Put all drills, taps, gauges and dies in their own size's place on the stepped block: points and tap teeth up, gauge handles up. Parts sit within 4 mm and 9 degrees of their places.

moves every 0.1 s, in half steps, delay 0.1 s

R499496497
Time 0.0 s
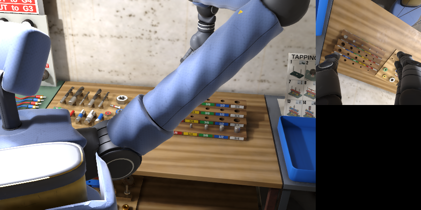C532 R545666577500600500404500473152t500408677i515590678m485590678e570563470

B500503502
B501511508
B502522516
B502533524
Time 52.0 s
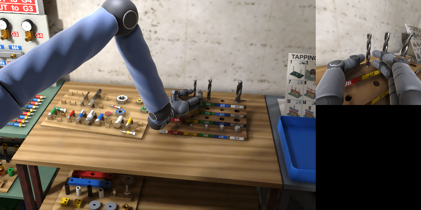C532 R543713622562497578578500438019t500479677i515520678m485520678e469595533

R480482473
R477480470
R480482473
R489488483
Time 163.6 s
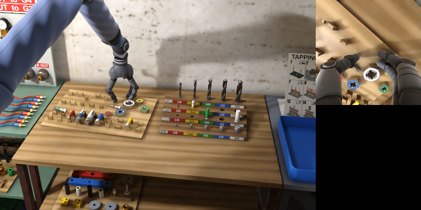C532 R462730643500600501592500540047t500465677i515534678m485534678e437576549

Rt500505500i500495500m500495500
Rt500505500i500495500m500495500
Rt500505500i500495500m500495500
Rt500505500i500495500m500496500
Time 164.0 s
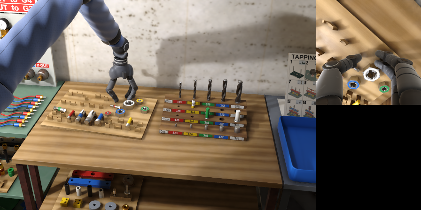C532 R462730643500600501592500540034t500471676i515528678m485528678e437576549

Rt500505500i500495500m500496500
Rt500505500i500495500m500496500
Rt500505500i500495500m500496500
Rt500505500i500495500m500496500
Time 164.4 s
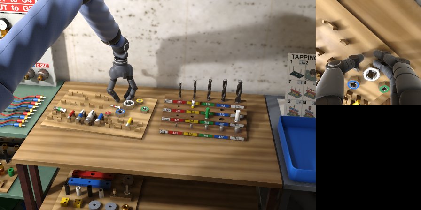C532 R462730643500600501592500540023t500477676i515522678m485523678e437576549

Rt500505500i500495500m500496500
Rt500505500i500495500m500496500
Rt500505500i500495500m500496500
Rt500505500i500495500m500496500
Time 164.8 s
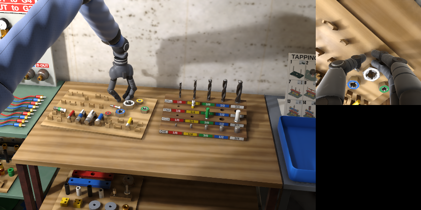C532 R462730643500600501592500540011t500483676i515516678m485519678e437576549

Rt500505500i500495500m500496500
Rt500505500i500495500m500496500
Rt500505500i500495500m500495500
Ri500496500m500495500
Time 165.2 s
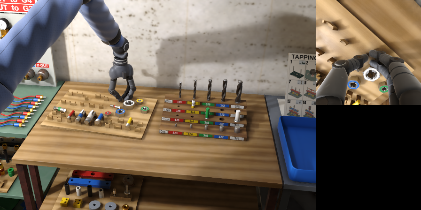C532 R462730643500600501592500540000t500490676i515510678m485514678e437576549

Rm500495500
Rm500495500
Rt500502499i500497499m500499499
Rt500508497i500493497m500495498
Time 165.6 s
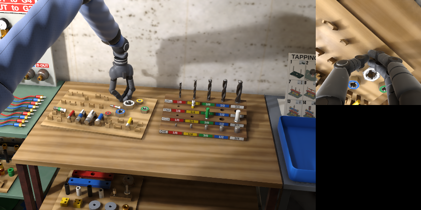C532 R462730643500600501592500540000t500492676i515507678m485508678e437576549

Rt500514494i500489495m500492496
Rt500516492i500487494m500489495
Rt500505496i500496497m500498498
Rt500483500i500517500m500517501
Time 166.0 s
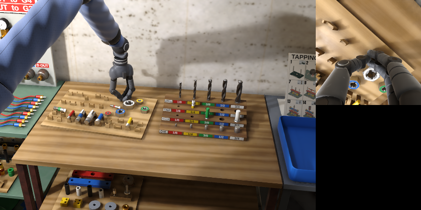C532 R462730643500600501592500540000t500496675i515505678m485506677e437576549

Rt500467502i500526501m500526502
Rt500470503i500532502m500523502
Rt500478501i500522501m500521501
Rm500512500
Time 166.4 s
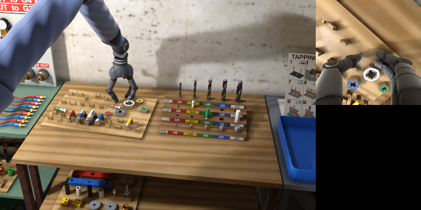C532 R462730643500600501592500540043t500466677i515533679m485530678e437576549

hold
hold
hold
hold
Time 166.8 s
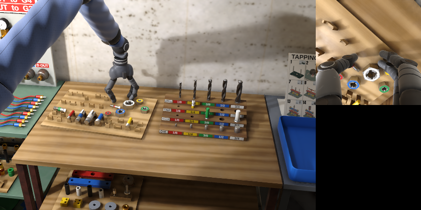C532 R462730643500600501592500540058t500459677i515540679m485540678e437576549

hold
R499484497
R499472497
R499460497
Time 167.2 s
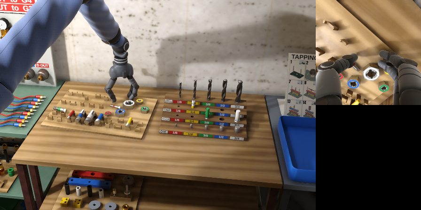C532 R462729643500600501592500540058t500459677i515540679m485540678e437575548

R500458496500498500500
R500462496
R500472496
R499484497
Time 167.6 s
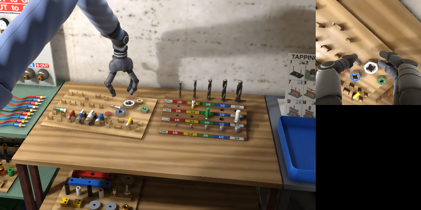C532 R462721643500600501591500541058t500459677i515540679m485540678e436570546

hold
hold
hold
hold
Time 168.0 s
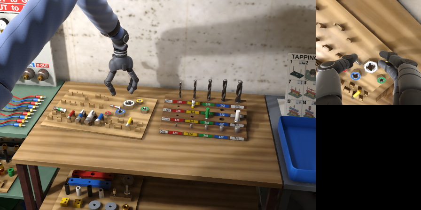C532 R462720643500600501591500541058t500459677i515540679m485540678e436569546

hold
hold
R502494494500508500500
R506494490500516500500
